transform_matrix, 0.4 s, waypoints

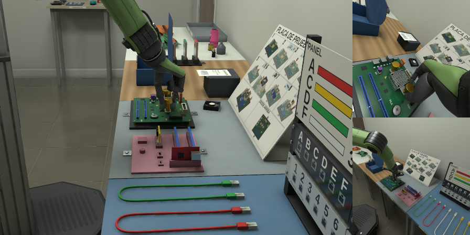R 348 -433 872, -3 2 -100, 98 18 -2, 15, tips 12 26 125, 18 69 126, 6 45 69, -10 42 62. Base. Camera -94 -1434 1273, 39 83 -39, 91 -42 2
matrix: -0.179 0.984 -0.028 0.348 0.984 0.179 0.019 -0.433 0.024 -0.024 -0.999 0.872; gripper: 0.015; thumb: 0.012 0.026 0.125; index: 0.018 0.069 0.126; middle: 0.006 0.045 0.069; ring: -0.010 0.042 0.062
base: 0.000 0.000 0.000

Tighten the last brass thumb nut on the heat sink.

matrix: -0.178 0.984 -0.019 0.349 0.984 0.179 0.013 -0.433 0.017 -0.016 -1.000 0.871; gripper: 0.000; thumb: 0.003 0.040 0.124; index: 0.027 0.056 0.125; middle: 0.006 0.044 0.068
